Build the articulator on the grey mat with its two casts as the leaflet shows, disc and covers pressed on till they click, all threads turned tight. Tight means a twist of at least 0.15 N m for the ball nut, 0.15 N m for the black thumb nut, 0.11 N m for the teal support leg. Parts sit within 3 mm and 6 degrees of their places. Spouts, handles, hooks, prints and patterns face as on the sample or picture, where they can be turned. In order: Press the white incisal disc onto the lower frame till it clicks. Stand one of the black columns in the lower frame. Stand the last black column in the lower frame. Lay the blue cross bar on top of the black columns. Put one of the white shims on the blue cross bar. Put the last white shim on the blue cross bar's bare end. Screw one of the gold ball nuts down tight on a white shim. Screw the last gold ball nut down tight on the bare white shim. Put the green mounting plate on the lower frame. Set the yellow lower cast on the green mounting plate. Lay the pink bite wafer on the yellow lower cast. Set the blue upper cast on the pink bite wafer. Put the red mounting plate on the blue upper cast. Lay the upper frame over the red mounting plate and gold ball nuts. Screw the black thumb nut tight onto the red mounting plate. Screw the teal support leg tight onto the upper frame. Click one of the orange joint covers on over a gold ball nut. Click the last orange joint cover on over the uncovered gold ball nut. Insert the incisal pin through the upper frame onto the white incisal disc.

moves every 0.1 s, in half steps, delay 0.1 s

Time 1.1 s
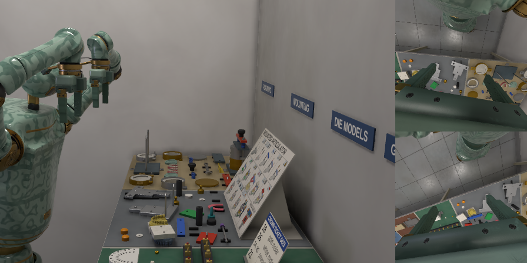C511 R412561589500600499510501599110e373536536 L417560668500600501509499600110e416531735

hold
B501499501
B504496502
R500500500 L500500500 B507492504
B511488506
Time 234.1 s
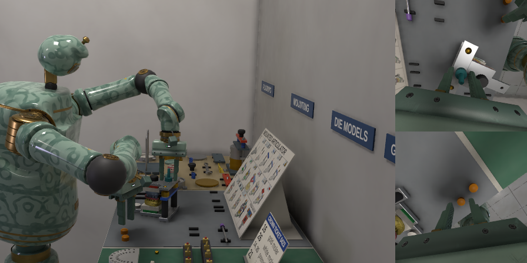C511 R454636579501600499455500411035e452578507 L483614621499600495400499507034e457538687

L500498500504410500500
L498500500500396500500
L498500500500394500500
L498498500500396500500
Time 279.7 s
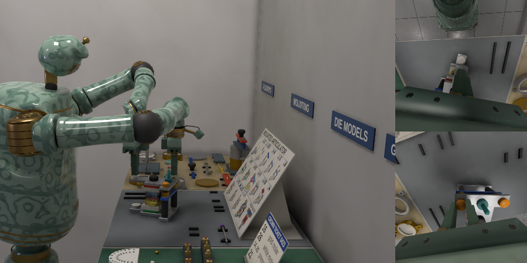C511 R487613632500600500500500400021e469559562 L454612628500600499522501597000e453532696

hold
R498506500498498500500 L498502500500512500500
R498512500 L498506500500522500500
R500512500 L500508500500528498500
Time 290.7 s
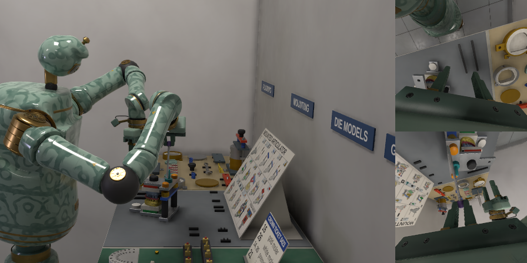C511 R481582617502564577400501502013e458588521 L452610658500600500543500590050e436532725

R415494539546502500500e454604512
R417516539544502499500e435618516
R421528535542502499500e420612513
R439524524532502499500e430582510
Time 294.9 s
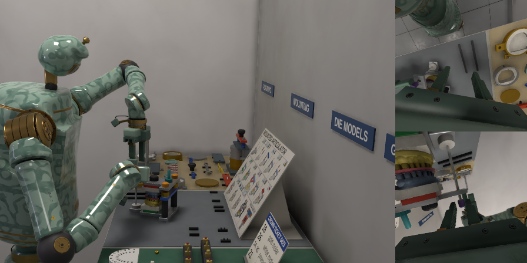C511 R455610629504521598400499504022e418630520 L452610659500600500543500590050e436532725

R498450502 L496472550
R498444502 L496466566
R498440500e542482507 L496464574e424502552
R498442498e542480505 L494466572e428508546
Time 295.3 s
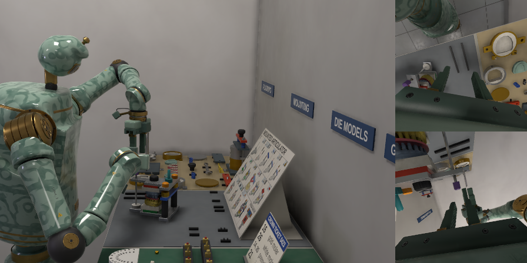C511 R455599629504521598400499504022e424628522 L452604670500600499543501590050e426533734

R500446494 L496474554e449518536
R501450484502500500509 L497484536e471522523
R502472452 L499492518e488514512
R505496422500500500508
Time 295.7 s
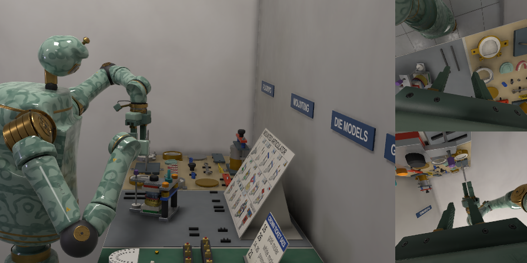C511 R456588626504520598400499504031e432624522 L451599681500600499543501590050e414536742

R503504404
R503506400500498500508
R503508404
R505508410500500500503
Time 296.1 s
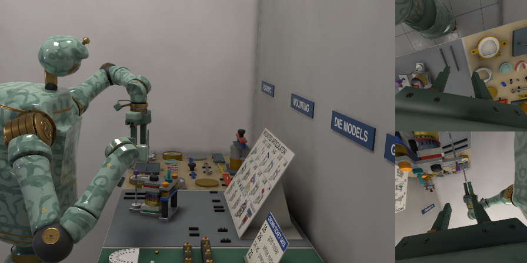C511 R457589605503521598400498504047e421620506 L451599681500600499543501590050e413537743

R504506432
R501504458
R501502478
R500502490
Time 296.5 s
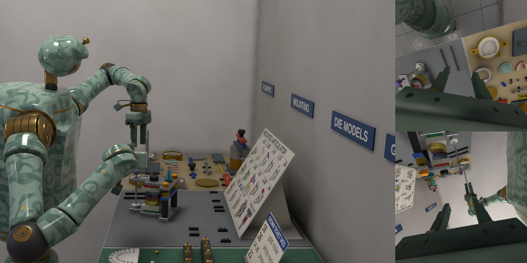C511 R457590593504521598400498504050e410615497 L451599681500600499543501590050e413537743

hold
R500500498
hold
hold
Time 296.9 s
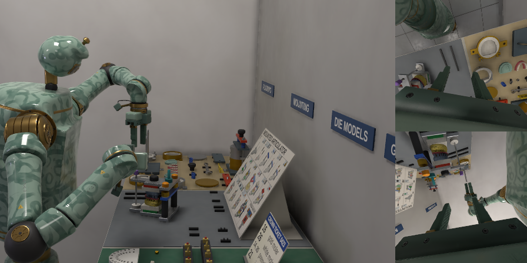C511 R458590592504521598400498504050e409615497 L451599681500600499543501590050e413537743

hold
hold
hold
hold
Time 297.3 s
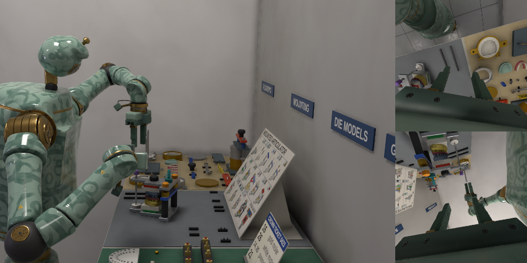C511 R458590592504521598400498504050e409615497 L451599681500600499543501590050e413537743

hold
hold
hold
hold
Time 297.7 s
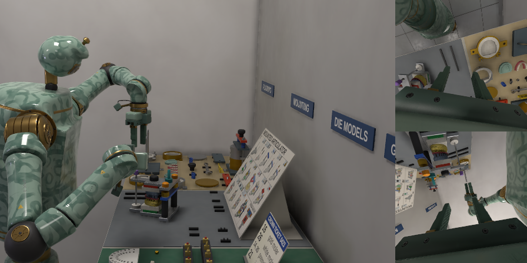C511 R458590592504521598400498504050e409615497 L451599681500600499543501590050e413537743

done
